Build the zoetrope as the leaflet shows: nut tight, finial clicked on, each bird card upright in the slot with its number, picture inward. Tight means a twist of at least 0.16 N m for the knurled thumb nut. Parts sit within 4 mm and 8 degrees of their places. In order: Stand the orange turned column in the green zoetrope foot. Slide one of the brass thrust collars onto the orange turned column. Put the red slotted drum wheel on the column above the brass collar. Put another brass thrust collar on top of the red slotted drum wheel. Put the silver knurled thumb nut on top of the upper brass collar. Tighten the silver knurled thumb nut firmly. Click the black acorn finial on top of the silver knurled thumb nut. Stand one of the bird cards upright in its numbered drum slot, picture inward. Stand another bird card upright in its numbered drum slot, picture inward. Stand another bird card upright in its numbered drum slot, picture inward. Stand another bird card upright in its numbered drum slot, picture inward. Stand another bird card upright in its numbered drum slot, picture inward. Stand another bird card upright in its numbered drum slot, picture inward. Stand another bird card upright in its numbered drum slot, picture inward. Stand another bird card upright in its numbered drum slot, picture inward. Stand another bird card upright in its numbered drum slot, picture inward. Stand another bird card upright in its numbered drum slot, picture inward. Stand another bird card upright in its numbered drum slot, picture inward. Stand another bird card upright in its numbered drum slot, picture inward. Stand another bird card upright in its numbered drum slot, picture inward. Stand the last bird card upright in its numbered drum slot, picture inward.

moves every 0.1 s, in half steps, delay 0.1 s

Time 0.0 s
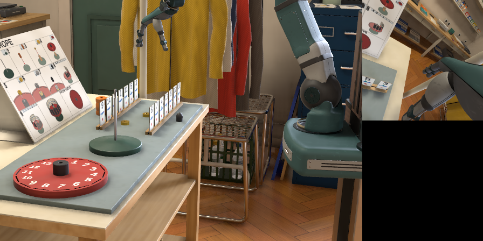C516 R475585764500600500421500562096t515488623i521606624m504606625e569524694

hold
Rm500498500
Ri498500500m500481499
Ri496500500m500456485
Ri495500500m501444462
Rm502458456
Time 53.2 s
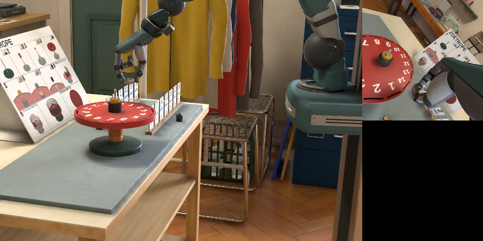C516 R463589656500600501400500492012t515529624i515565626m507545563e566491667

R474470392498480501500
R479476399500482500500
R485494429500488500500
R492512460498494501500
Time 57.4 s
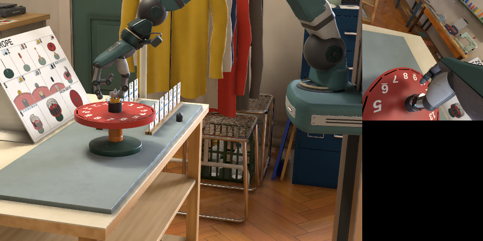C516 R454594627500600500403500474023t515520624i515572626m506543574e555497658

R542498534500504500500t500502500
R506498545500508500500
R489502551499510498500
R492502556499512498500i499496499
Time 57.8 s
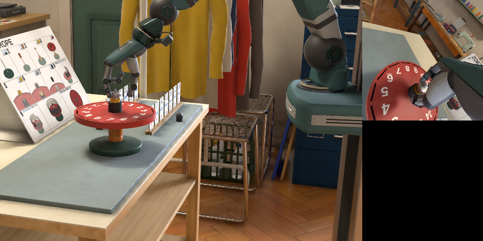C516 R460594632500600500403500477022t515523624i516575626m506543574e561494660

R471500532t500499500
R441500496500500500500i500495499
R457504469502494499500i500499500
R496502459500492500500
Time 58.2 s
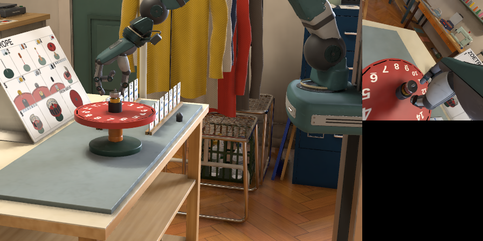C516 R453594636500600500402500480020t515522624i515571625m506543574e556496661

R512496451499490503500
R508498446499490503500t506504500
R528500471t508508500
R555500506t505510499
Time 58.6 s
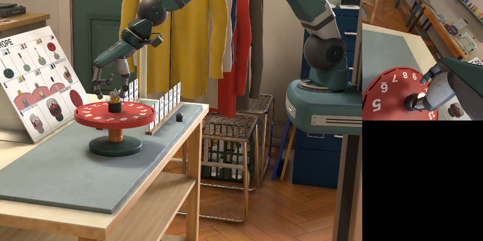C516 R454594627500600500404500474024t514519625i515571625m506543574e555497658

R544498533500504500500t501503500
R506498545499508498500t499499500
R489502551499512498500t498498500
R492502556499512498500
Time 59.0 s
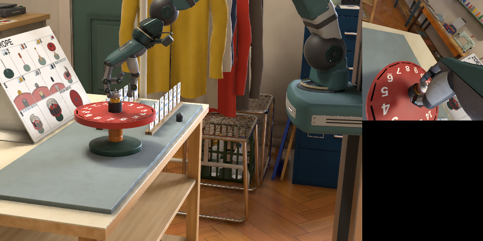C516 R460594634500600500402500478022t516523624i516576626m506543574e560494661

R471500532i499494499
R443500495502500499500
R457504469502494499500i500499500
R496502459500492500500
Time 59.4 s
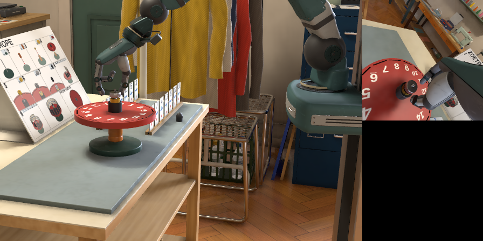C516 R452594635501600501402501479022t513521624i515571625m506543574e555497660

R511496449499492503500
R508498446499492503500t506503500
R528500471500494500500t508508500
R557500505500498500500t505510499
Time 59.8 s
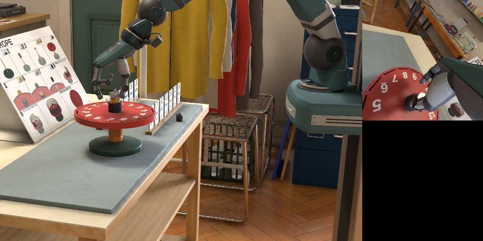C516 R454594627500600500403500474024t514518625i515571625m506543574e555497658

R544498533500504500500t501503500
R506498545500508500500t499500500
R489502551499510498500t498498500
R492502556499512498500
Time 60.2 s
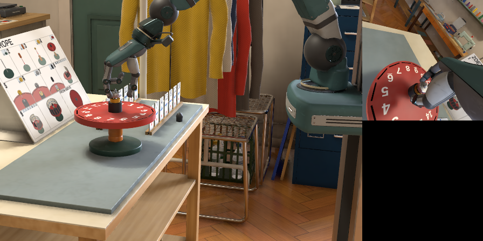C516 R460594632500600500403500477021t516524624i516575626m506543574e560494660

R471500532i499494499
R441500496500500500500i500495499
R457504469502494499500i500499500
R496502459500492500500
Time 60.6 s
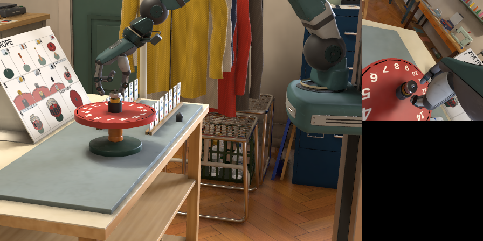C516 R453594636500600500402501480020t515522624i515571625m506543574e556496661

R512496451499490503500
R508498446499490503500t506503500
R528500471t508507500
R555500506t506510500
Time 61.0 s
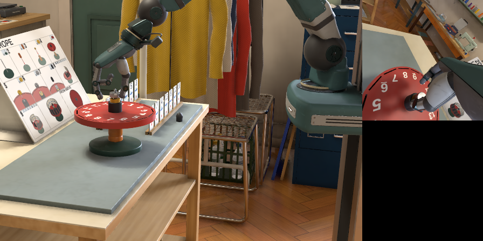C516 R454594627500600500404500474025t514518624i515571625m506543574e555497658

R544498533500504500500t501503500
R507498542499508498500t499500500
R488502549499512498500
R498502558499512498500
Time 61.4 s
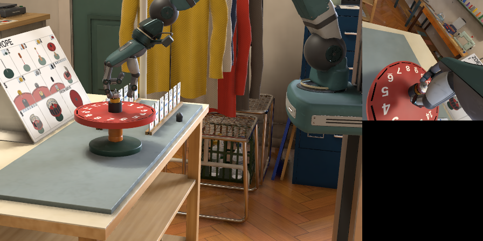C516 R460594632500600500403500477021t516523624i516575626m506543574e560494660

R507500544i499494499
Ri500494499
Ri500499500
hold
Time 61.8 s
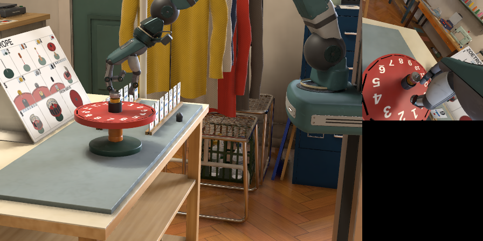C516 R461594639500600500402500481020t516523624i515570625m506543574e561494662

hold
Rt499500500
R479500495
R446500485
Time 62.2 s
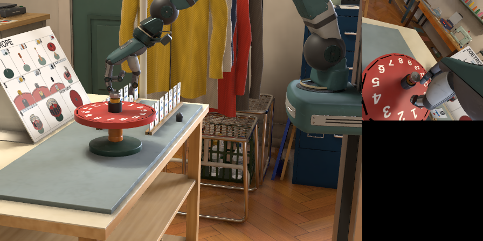C516 R459594639500600500402500481020t515523624i515571626m506543574e560494662

R446502473500496500500
R479502461500492500500
R508498452501490502500
R508496444499490503500t504501500
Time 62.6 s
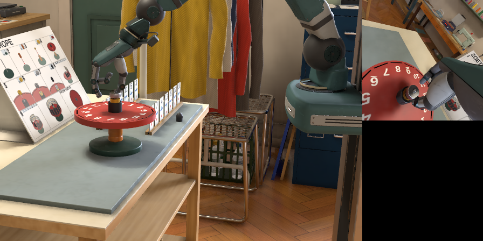C516 R454594633501600501403501477025t509518624i515571626m506543574e555497659

R516498456498494501500t508505500
R547500487t508510500
R555500523500502500500
R523498541500506500500t500501500
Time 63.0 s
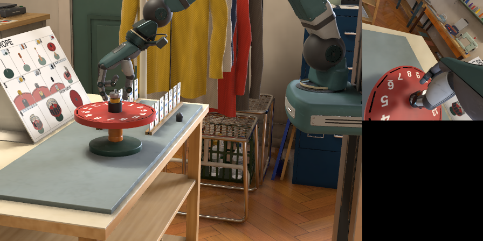C516 R460594628500600500403500474020t517523625i515571626m506543574e558496658

R494500547500510500500t498499500
R492502556500510500500
R485500548500508500500i499495499
R452500513i499493499
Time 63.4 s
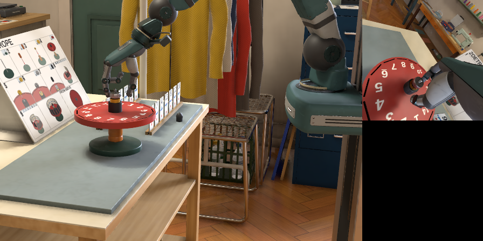C516 R460594638499600500402499480021t515523625i515573626m506543574e560494662

R444502480501498497500i500497500
R478504463501494497500i500499500
R507498455500492500500i500501500
R508498444499490503500
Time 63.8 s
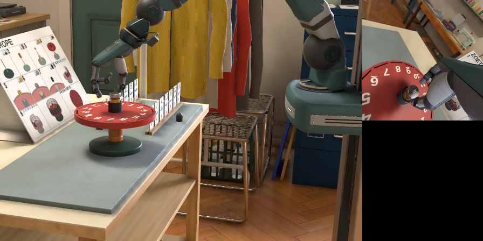C516 R453594634501600500402501478023t510520625i515571625m506543574e555497660

R514500457499492503500t507505500
R547500489t506510499
R555498523500502500500
R522496539500506500500t500501500
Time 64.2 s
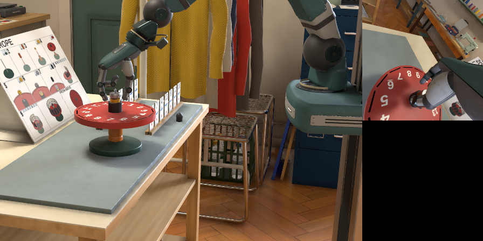C516 R460594628500600500404500474020t516523624i515572625m506543574e558496658

R493502545499510498500t499499500
R492504556499512498500i500497500
R485500548i500495500
R452498513i500493499
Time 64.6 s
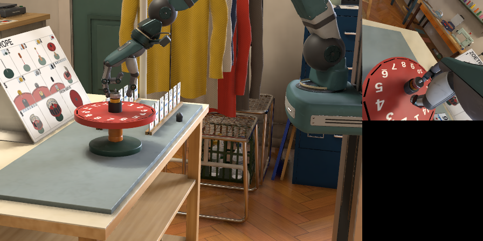C516 R460594637500600500402500480022t516523624i515575626m506543574e560494661

R444502480500498500500
R478504463500494500500i499500500
R507498455500490500500i500501500
R508496444500490500500
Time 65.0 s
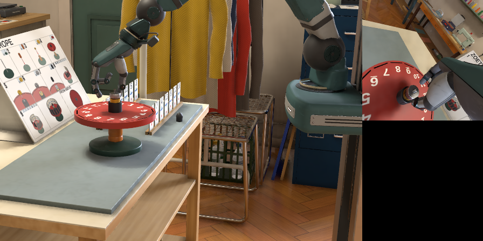C516 R453594634500600500402500478023t510520624i515571625m506543574e555497660

R514500457498492501500t507505500
R547500489t507510499
R555498523498502501500t503506499
R522496539500506500500t500501500
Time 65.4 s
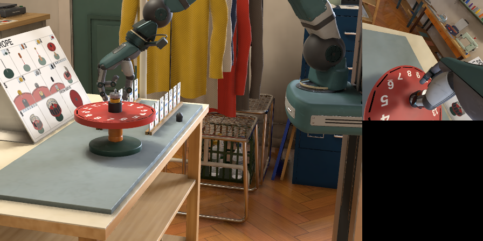C516 R461594629500600500403500474019t517523624i515571625m506543574e560495659

R494502547500510500500t498499500
R492504556499510498500
R485500548499508498500i499495500
R452498513
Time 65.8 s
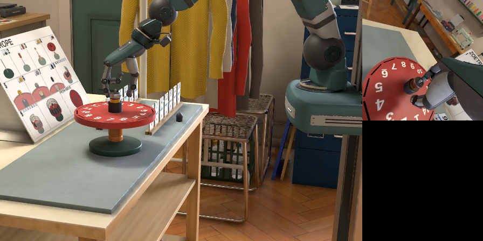C516 R459594638500600500402500481021t515523624i515573625m506543574e560494662

R444502480500498500500
R478504461500494500500i500499500
R509498454501490502500i500501500
R508498446501490502500
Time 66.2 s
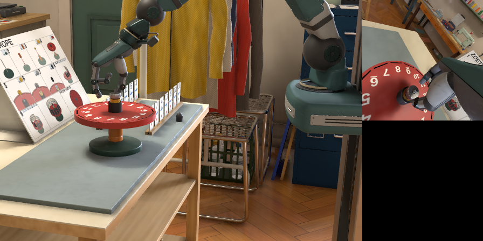C516 R453594634500600500402500478023t510519624i515571626m506543574e555497660

R514500457500492500500t507505501
R547500487t507510500
R554498521498502501500i500499500
R523496541498506501500t500501500
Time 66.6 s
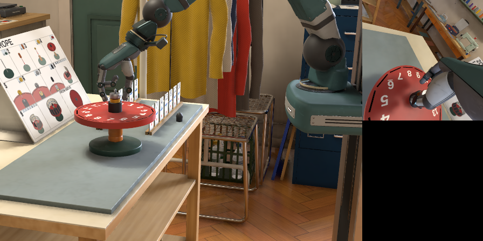C516 R460595628500600500404500474020t516523625i515572626m506543574e557496658

R494502547500510500500
R492504556501510497500
R504500552499510498500t499499500i499495499
R506498530i499493499
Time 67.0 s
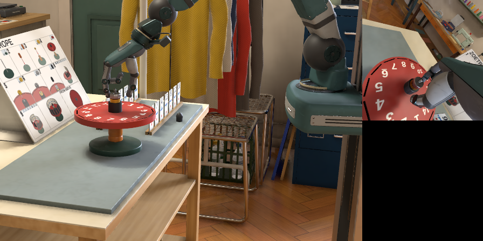C516 R461594638500600500402500481021t516523625i515573626m506543574e561494662

Ri500497500
Ri500499500
Ri500501500
hold
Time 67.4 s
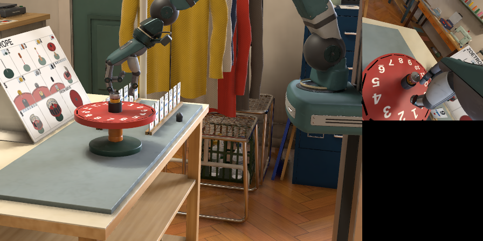C516 R461594639500600500402500482020t516522625i515570626m506543574e561494662

R495500498
R466502489500498500500
R443502478
R459502464500494500500
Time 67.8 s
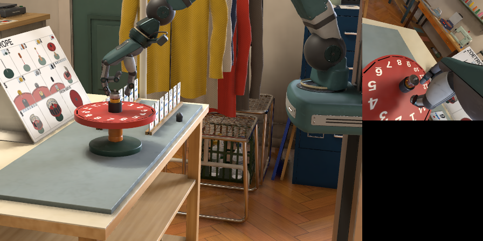C516 R457594638500600500402500481020t516522625i515571626m506543574e559495662

R494500455500492500500
R510496452501490502500
R508498450501492502500t506504500
R521500475t508508499
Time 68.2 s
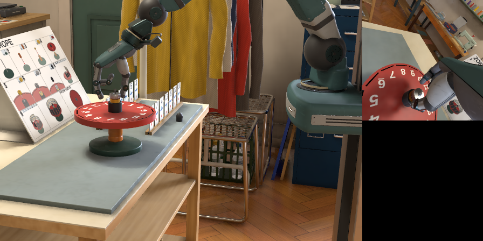C516 R454594630500600501403500475028t511515625i515571626m506543574e555497659

R541500508t505509499
R531498533500506500500t501503500
R504500541500508500500t499500500
R495502544500510500500t498498500
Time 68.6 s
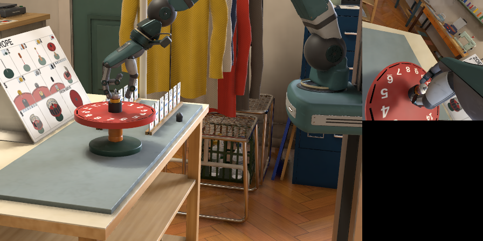C516 R460594631500600500403500476019t517524624i515572626m506543574e559495659

R507502549500510500500i500498500
R512498534
hold
hold
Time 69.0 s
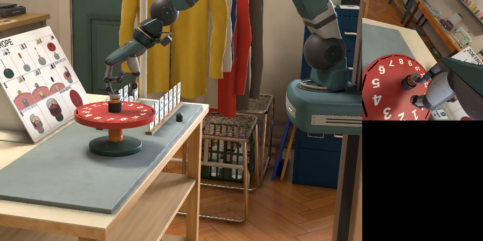C516 R460594639500600500402500481021t515522624i515571626m506543574e561494662

R499500503
hold
hold
R490500495504492501500
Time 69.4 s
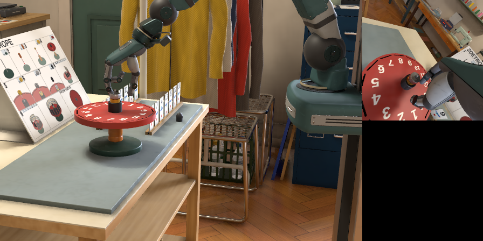C516 R460595639500600500402500481021t515522624i515571626m506543574e561494662

R482498492511484502500
R478498487515476505500
R482500485517472507500
R491500486518472508500
